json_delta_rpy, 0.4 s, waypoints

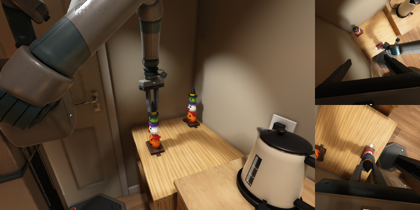R 504 9 263, 0 0 -100, -97 -24 0, 33. L 612 180 713, 6 -3 -100, -48 -88 0, 128. Base. Camera 253 -659 577, 36 85 -38, 92 -40 -3

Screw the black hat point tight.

{"right": {"position": {"x": 0.1, "y": 0.8, "z": 0.3}, "rotation": {"roll": 0.0, "pitch": 0.1, "yaw": -0.2}, "grip": 0.35}, "left": {"position": {"x": 0.1, "y": 0.1, "z": -0.1}, "rotation": {"roll": 0.0, "pitch": 0.1, "yaw": 0.0}}, "base": {"forward": -0.1, "left": 0.0, "turn_left": 0.0}}
